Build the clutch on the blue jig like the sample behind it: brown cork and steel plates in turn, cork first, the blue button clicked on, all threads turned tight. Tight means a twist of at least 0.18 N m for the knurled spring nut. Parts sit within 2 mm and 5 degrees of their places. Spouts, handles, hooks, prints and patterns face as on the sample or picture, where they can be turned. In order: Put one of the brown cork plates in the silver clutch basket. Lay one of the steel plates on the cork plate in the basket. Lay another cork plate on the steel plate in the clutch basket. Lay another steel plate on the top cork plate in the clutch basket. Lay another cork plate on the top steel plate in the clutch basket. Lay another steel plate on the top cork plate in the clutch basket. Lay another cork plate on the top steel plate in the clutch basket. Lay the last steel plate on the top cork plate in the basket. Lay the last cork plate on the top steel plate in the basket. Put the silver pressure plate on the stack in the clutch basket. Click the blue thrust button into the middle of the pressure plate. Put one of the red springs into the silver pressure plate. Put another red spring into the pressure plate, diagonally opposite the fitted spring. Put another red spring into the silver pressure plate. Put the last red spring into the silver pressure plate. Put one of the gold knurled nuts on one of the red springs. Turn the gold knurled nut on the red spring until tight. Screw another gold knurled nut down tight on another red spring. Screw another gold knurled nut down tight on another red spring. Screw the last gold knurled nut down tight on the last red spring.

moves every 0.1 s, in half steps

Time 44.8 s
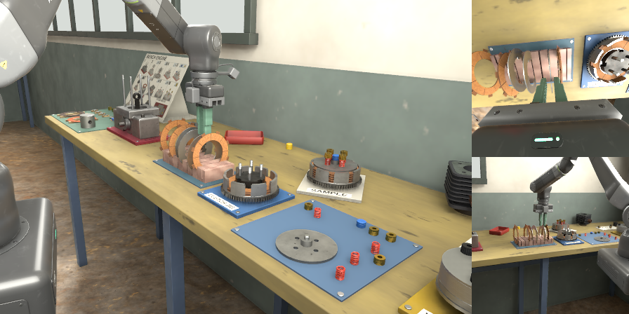C518 R484563486500600500562500422014e441445428

R499508498
hold
hold
R499496498500500500486
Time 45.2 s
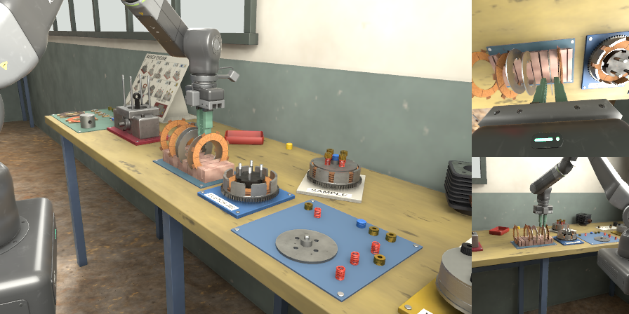C518 R484564486500600500562500422014e441446429

hold
R499498498
hold
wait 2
R498480496
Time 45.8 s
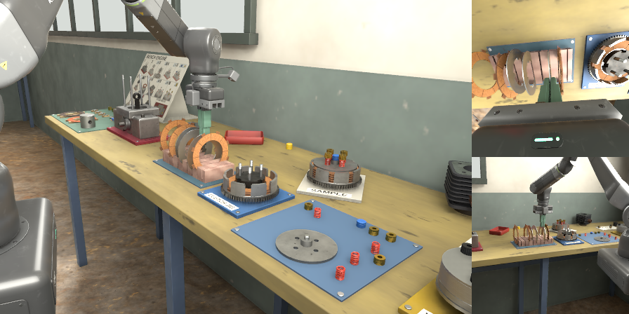C518 R484564486500600500562500422001e441446429

R498458496
R499428498
R499406498
R499394498
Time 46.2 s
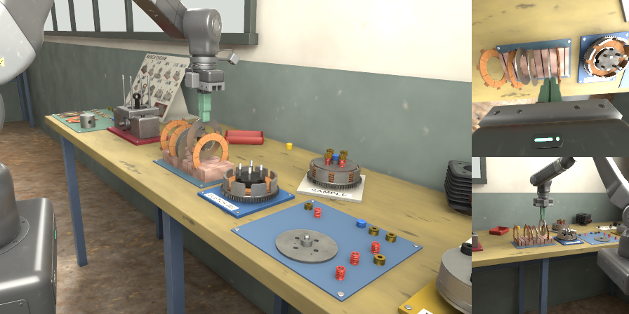C518 R483550486500600500562500422001e438440423

R501392497
R505394493504500503500
R511402486508500507500
R520440472516498514500
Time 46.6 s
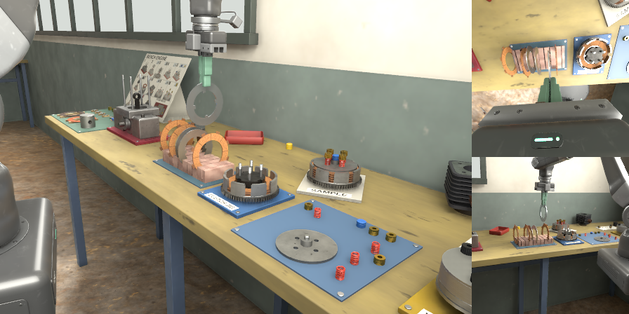C518 R484531485498600502562503422001e436433414

R528482463524498521500
R535516458526498525500
R535534458526498525500
R533542459526498525500
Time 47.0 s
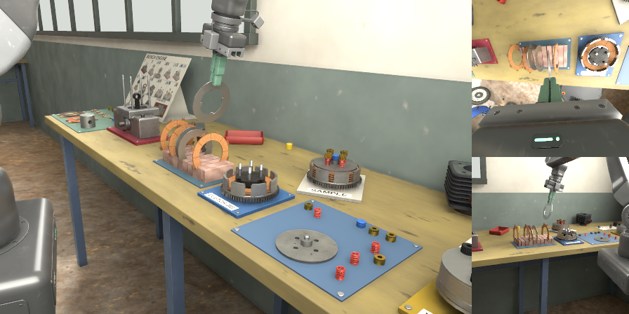C518 R492530477480596521560529426001e444431407

R532542457528498524500
R534540456528498524500
R534540456526498525500
R535540458526496525500
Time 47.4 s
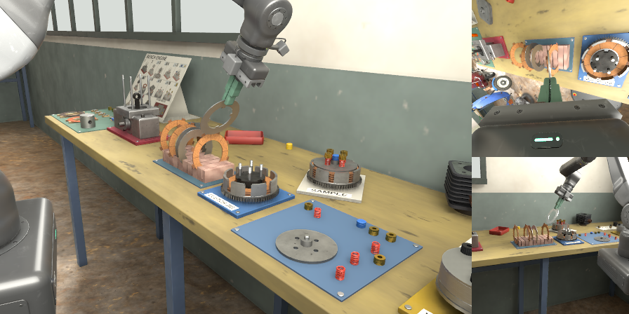C518 R499539468462584539554554435001e457435403

R532540457526496525500
R534540456526498525500
R534538456525498523500
R534538456528498524500
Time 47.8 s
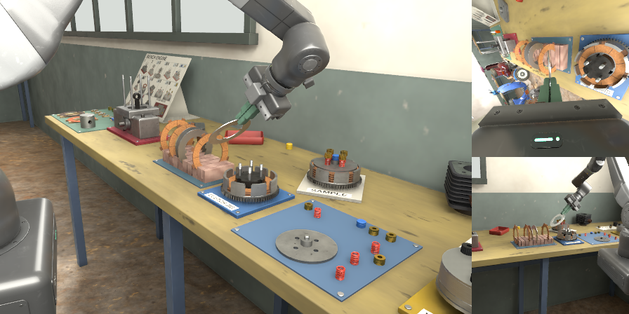C518 R507548459447567552543574449001e474445400

R534538456528498524500
R536540455526498525500
R536538457526498525500
R536538455526498525500
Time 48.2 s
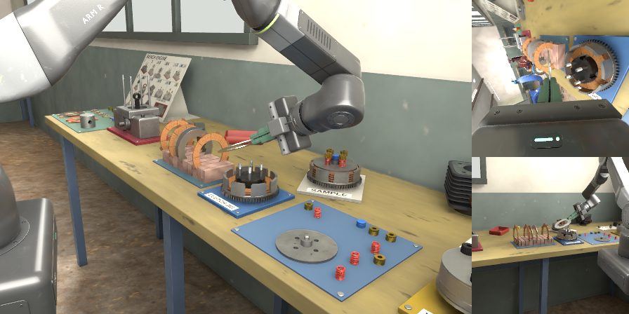C518 R515557450436544563528590466001e491461396

R533536459524498521500
R521536471516498514500
R509534487509500509500
R500522496
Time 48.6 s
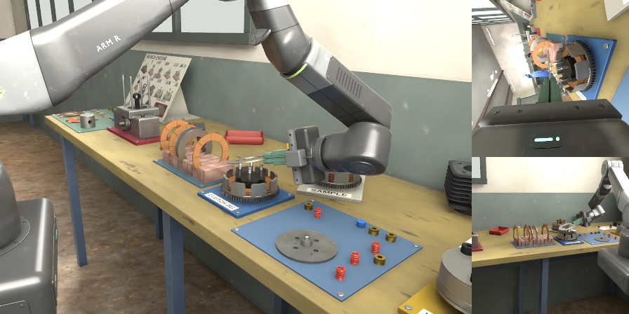C518 R520565444431528567517596478001e502476392

hold
hold
hold
hold
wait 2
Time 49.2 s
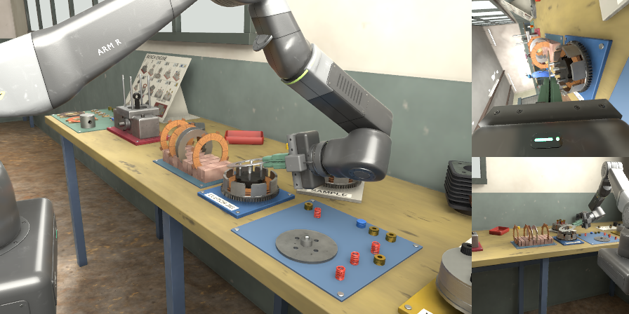C518 R520566444431527567517596478001e503477392

hold
hold
R498498501
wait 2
R498498501
hold
R497502499
R497514499
R498526501500498500500
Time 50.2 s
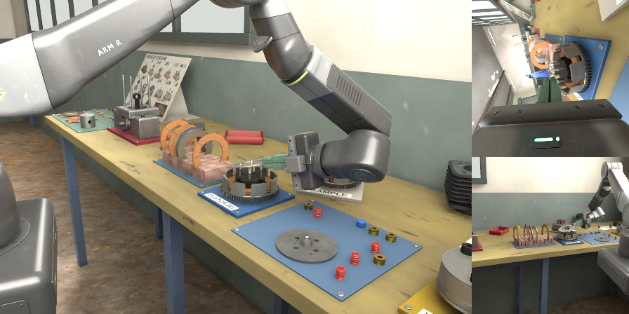C518 R520568444431527567517596478001e503478392

R498530501
R497528499
R499516498
R500506500500500500510
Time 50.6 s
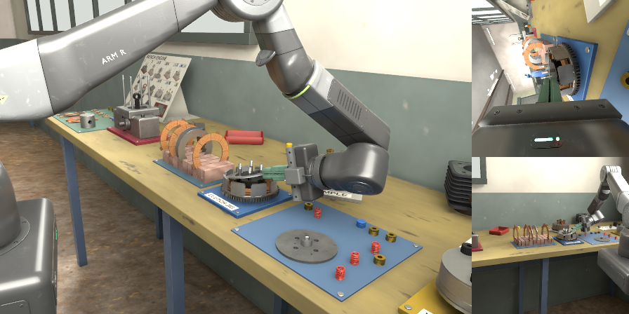C518 R520573444430528566517596478001e505482393

R498500501500500500507
hold
hold
hold
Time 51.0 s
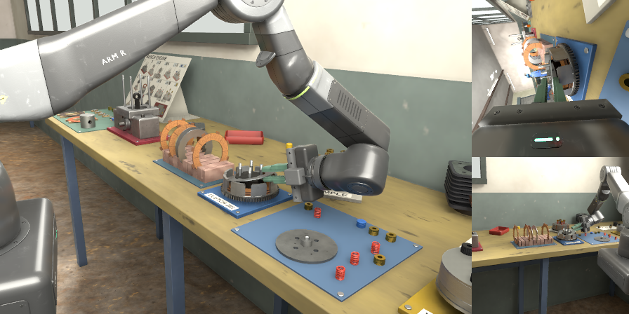C518 R520574444430528566517596478010e505482393

hold
hold
hold
R508496489
R517490480
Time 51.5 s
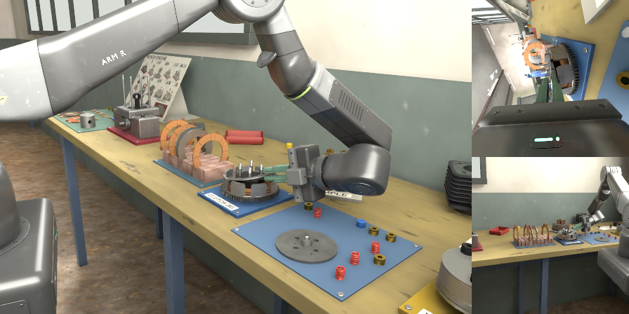C518 R522573443430528566517596478007e505483393

R519476479
R512458485500500500507
R498436501498500496500
R480422523491500491500
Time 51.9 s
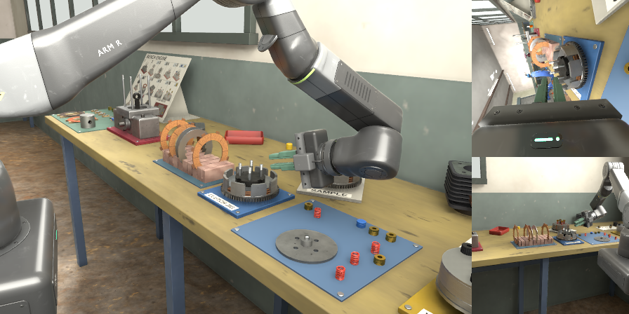C518 R523563442431530566519595477014e503477390

R458436550483502484500
R445462568478502480500
R437484579475502477500
R435494580474502475500
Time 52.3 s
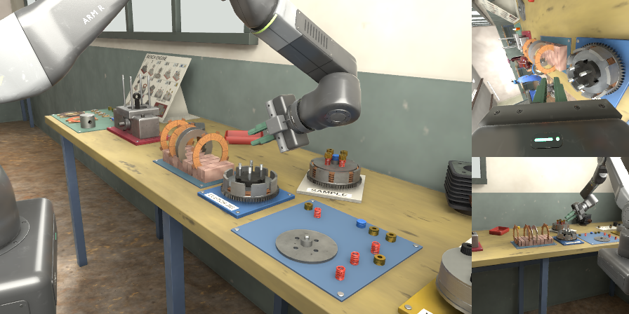C518 R511556457438551560532586461014e489459398

R434496578474504475500
R436496577472504476500
R437496579472502476500
R437496579473502473500
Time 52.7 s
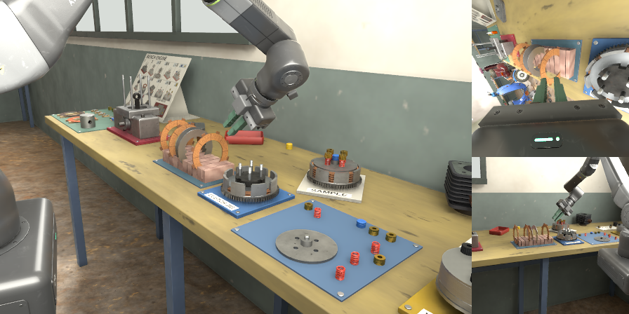C518 R498555474451572549546569444014e471448409

R436496577473504473500
R436494577474504475500
R438494576474502475500
R440492575474502475500
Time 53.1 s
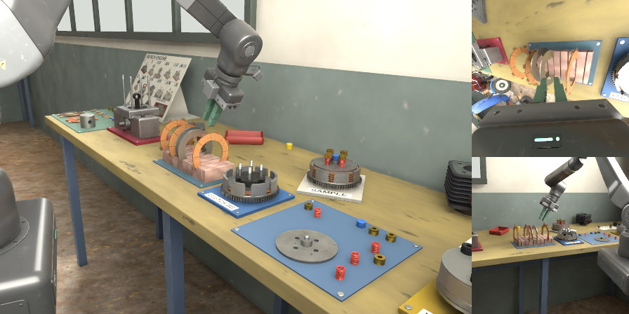C518 R484554491467588533556547432014e454443419

R438492576474504475500
R437494575474504475500
R439492574474502475500
R439490574474502475500
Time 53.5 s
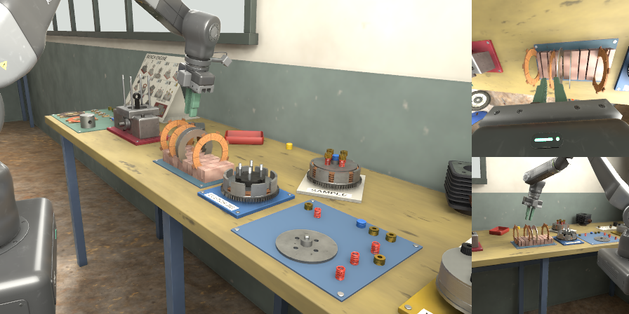C518 R471553508485598515561521424014e439446430

R440492573474504475500
R445498568477504476500
R463514546484502486500
R481528521492500493500
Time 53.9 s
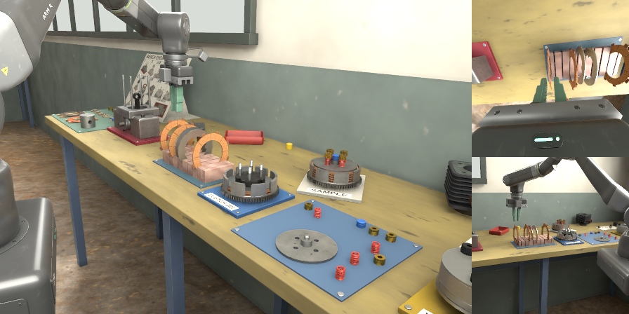C518 R461555520499600500561501421014e428455442

R495520503
hold
hold
hold
hold
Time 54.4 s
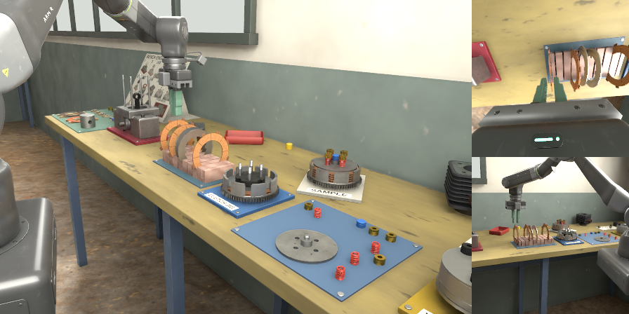C518 R460557520500600500561500421014e428457443

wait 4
R500498496
hold
hold
hold
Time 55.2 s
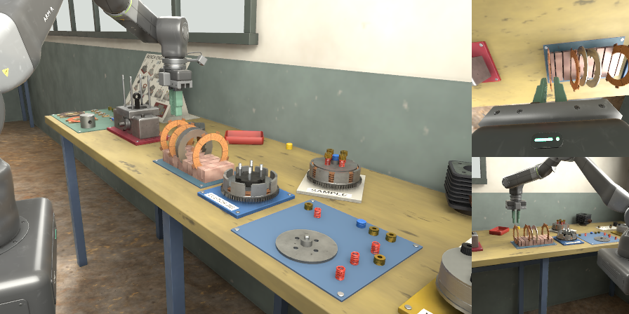C518 R460557520500600500561500421014e428457443

R499510498
R498522496
R498528496
R498524496
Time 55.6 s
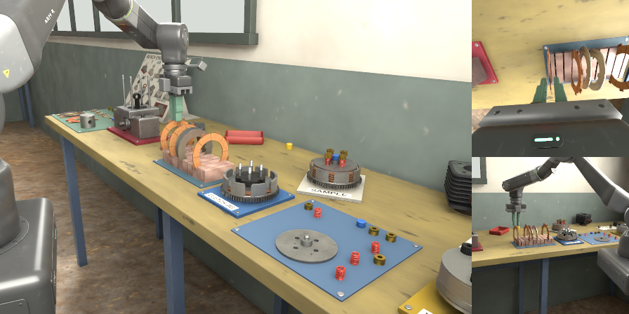C518 R460561520500600500561500421014e428458444

R499516498500502500500
R499506498
hold
hold
R501496497500500500486
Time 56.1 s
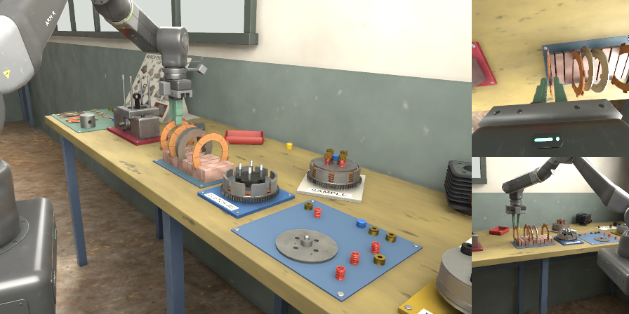C518 R460563520500600500561500420014e428459445

hold
R499498498
hold
hold
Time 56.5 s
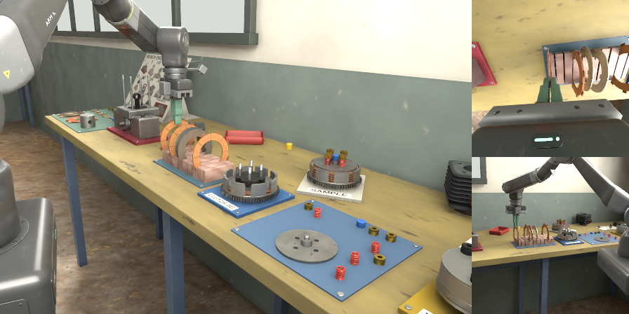C518 R460563520500600500561500420002e428460445

hold
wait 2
R498478496
R498454496
R499424498
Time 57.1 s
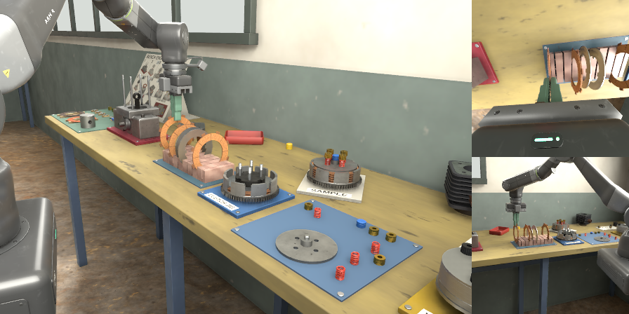C518 R460560520500600500561500420002e428457444

R501406497
R500394496
R503394492503500501500
R514402475511502504500
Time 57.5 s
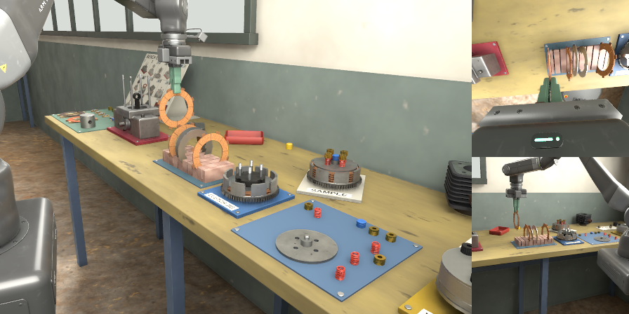C518 R460538519500600500561501420002e427450437

R527418455518504509500
R540454437525506514500
R547490429530508516500
R549512424532510515500
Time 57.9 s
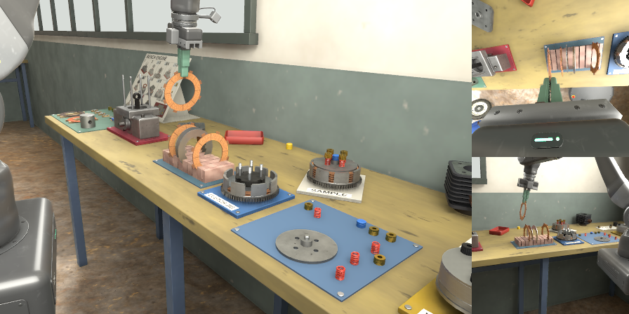C518 R469527508491598518556520420002e431436421

R549516424532510515500
R551518423530510516500
R551520423530508516500
R551520423532508515500
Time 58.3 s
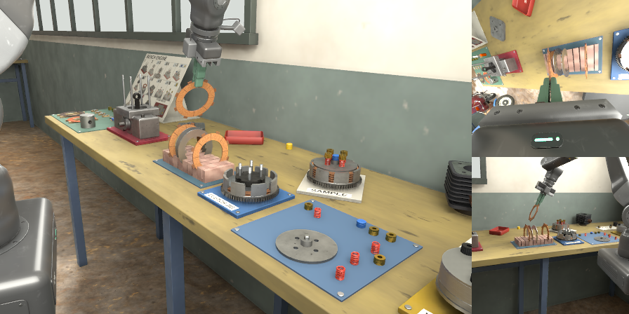C518 R480532492482589542547545424002e439430407

R551518423532510515500
R551516423532508515500
R551516423532508515500
R551516423531508518500
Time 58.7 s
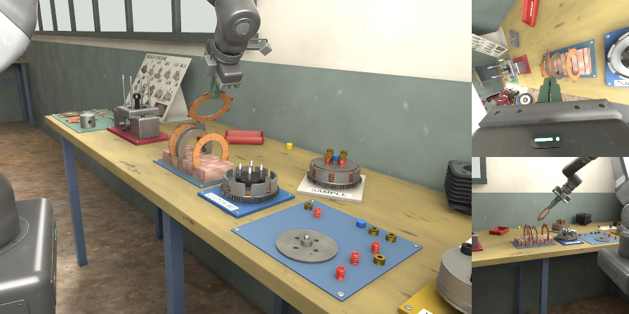C518 R490535478476576561537565433002e449429398

R550516421531508518500
R552516422532508515500
R552516422532508515500
R552518422533508517500
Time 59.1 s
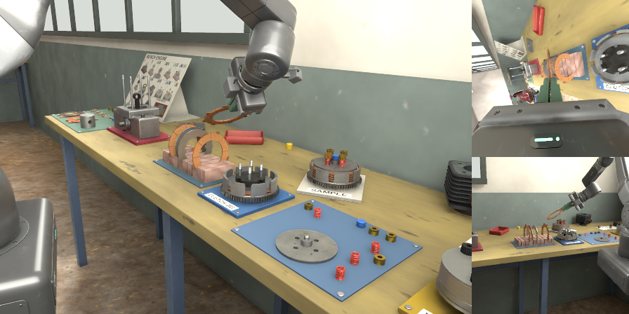C518 R503540459472553580522585451002e465434389

R551524423532508515500
R545542430530508514500
R539560440524508512500
R527580460515506508500
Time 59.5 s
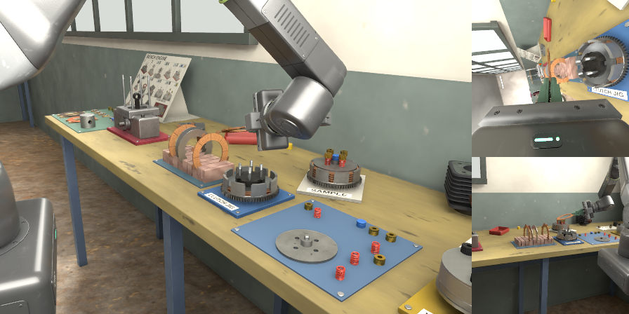C518 R514549444473531591509595470002e485447381

R512588476509502504500
R504576491
R499554498
R496526500
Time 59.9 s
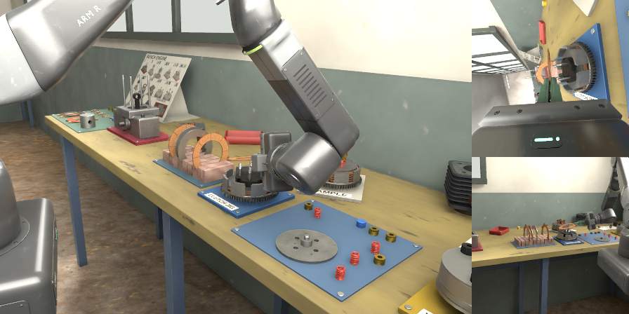C518 R516565441473527593507596474002e497461381

hold
hold
hold
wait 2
R498498501502500499500
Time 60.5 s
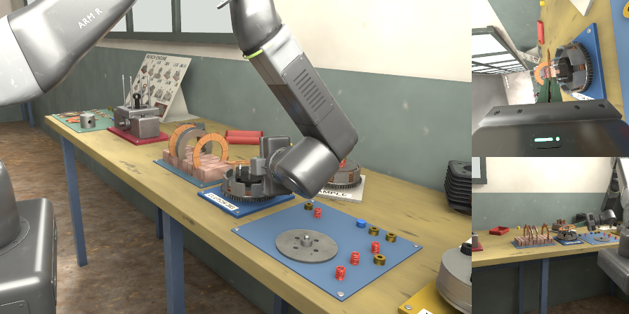C518 R516566441473527592507596474002e497462381

hold
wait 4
R498500501
hold
hold
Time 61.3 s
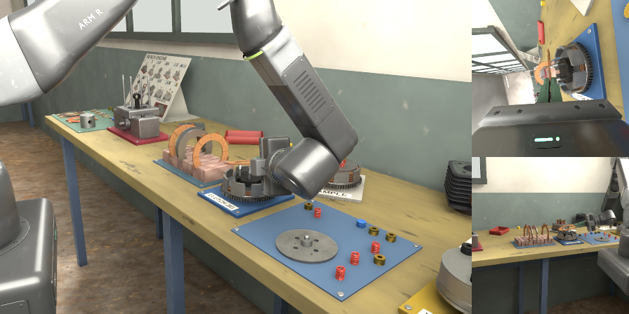C518 R516566441473527593507596474002e497462381

hold
R498514501
R498530501
R498534501
R498528501
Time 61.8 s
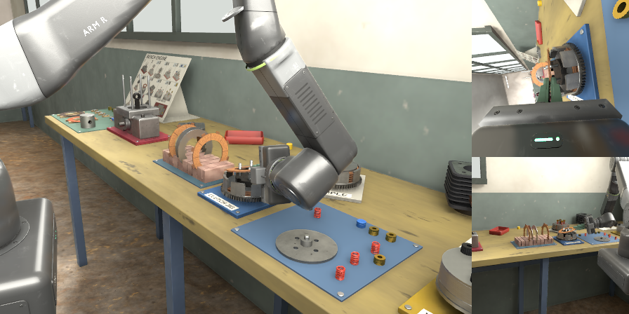C518 R516571441473526593507596475002e500466382

R498516501
R498506501500502500510
R498502501500502500507
hold
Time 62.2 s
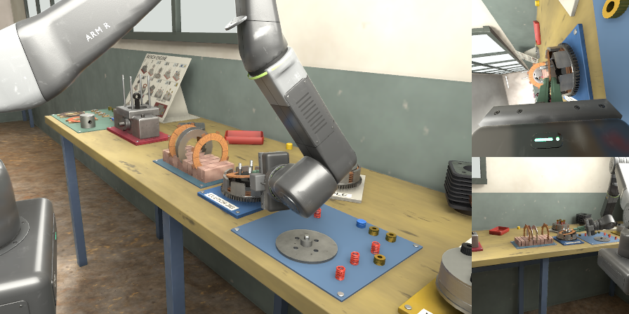C518 R516574441473526593507596475012e501468382

hold
hold
hold
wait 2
R503496487
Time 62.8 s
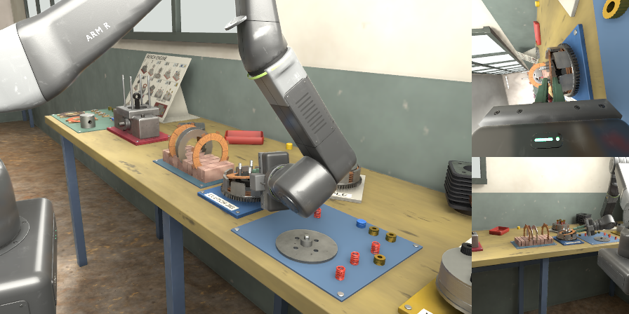C518 R516574442474526593507596475008e501468382

R505490475
R505478470
R503468479497498499506
R489460505488496495500
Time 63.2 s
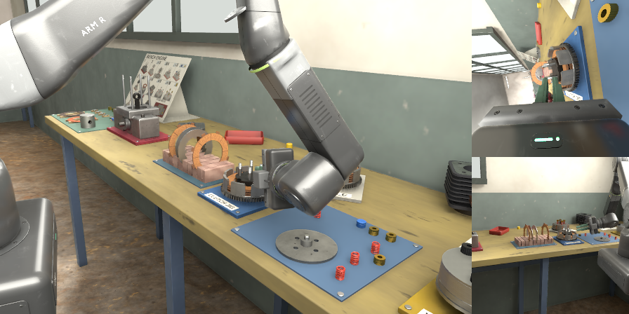C518 R517570436473527592507596474008e500465379

R474456533479494490500
R462466553473492487500
R460482558470492486500
R460490558470492484500
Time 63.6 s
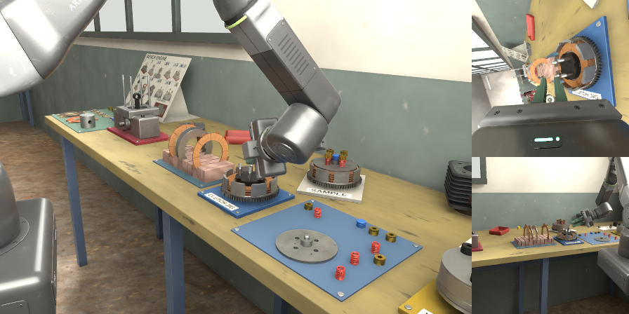C518 R510563446472546584518589458014e487451387

R460490558470492484500
R460488558470490484500
R459488557469490482500
R461488556469492482500
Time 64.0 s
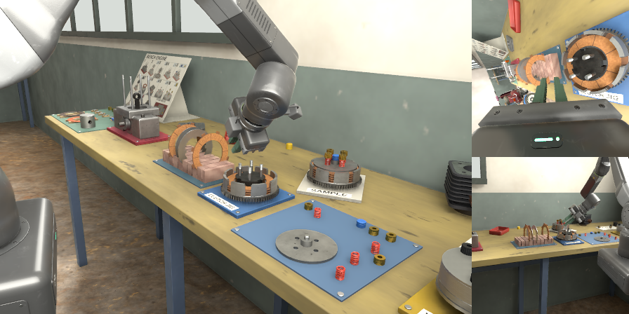C518 R502561458474567569531574441014e471442398

R460488554468492485500
R461488556468490485500
R461488556468490485500
R463486555470492484500
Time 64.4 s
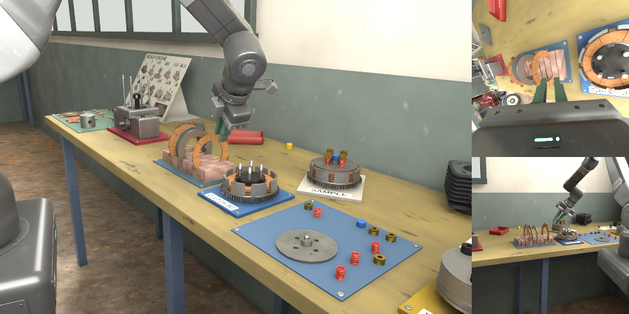C518 R493559471478584549544554428014e456437407

R463484555469492482500
R462484553469492482500
R464486552470492484500
R465486551470492484500
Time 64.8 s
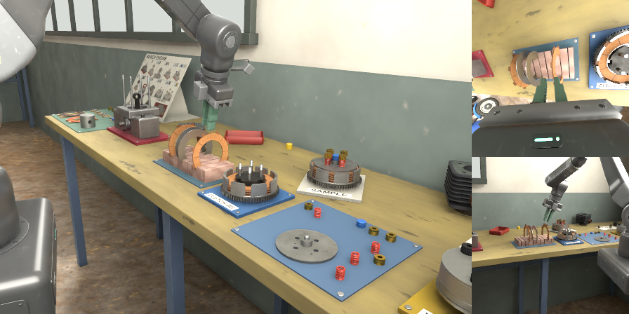C518 R485556483487595527554530421014e445437416

R464484552470492484500
R464484552470490484500
R468490548472492485500
R478508531481494489500
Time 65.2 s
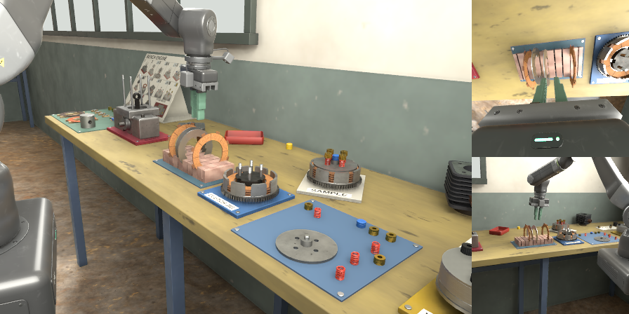C518 R478553494498600504561505421014e437442427

R488524513491498496500
R496520502497500499500
hold
hold
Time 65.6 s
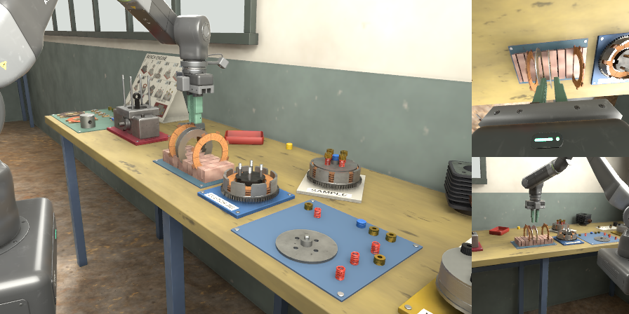C518 R476557496500600500562500421014e436446431

hold
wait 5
R500498496
hold
hold
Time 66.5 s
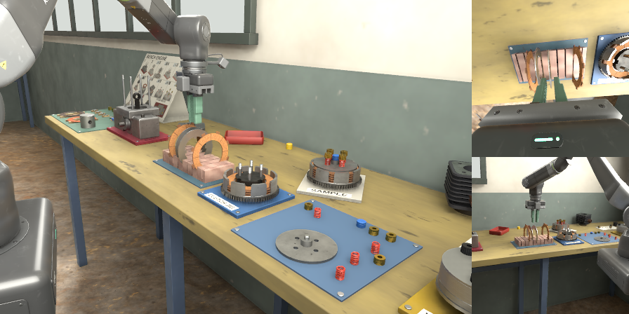C518 R477557496500600500562500421014e436446431

hold
R499514498
R499528498
R499532498
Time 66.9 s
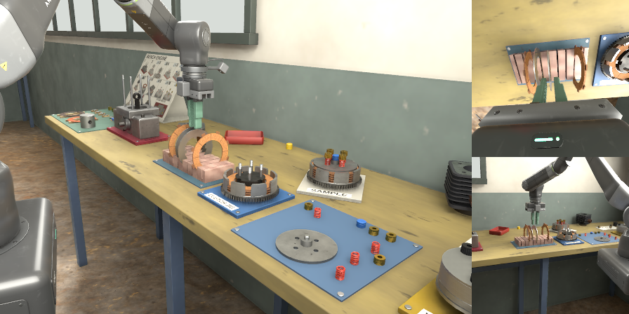C518 R477561496500600500562500421014e436447432

R499526498
R498516496
R499506498
R499500498
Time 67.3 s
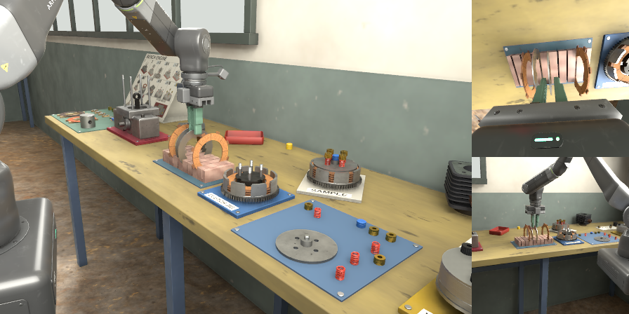C518 R477564496500600500562500421014e437449434

R499500498500500500486
hold
hold
hold
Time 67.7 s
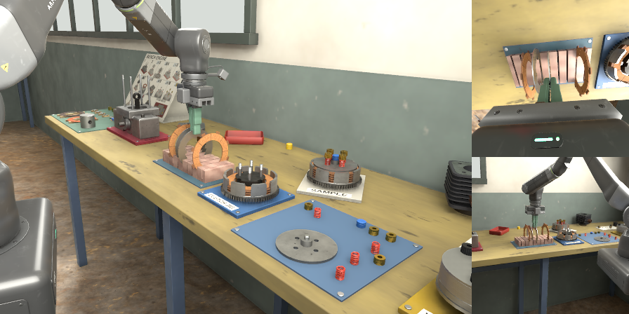C518 R476564496500600500562500421001e437449434

hold
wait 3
R499476498
R499450498
R498420496
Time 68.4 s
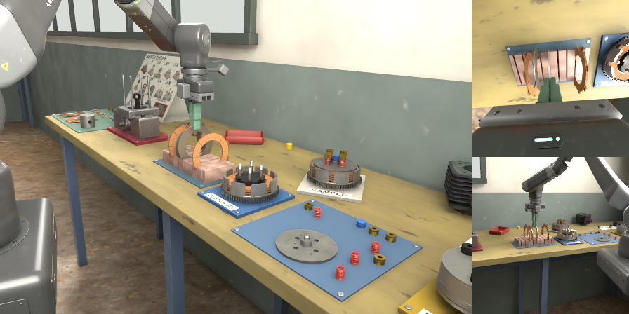C518 R477560496500600500562500421001e436447432

R498400496
R500388496
R504390494504500503500
R514406479512500510500
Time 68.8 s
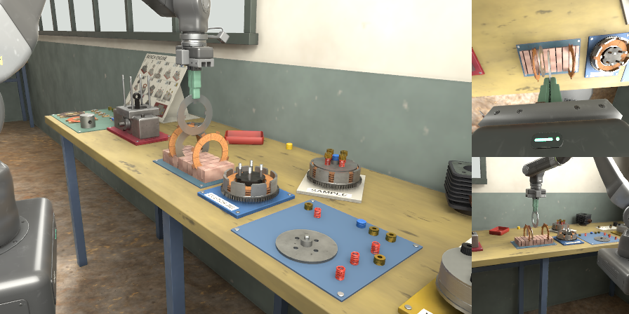C518 R477537496499600501562501421001e434438423

R528428463520500517500
R537468450526500520500
R539500449530498523500
R540518446530498523500
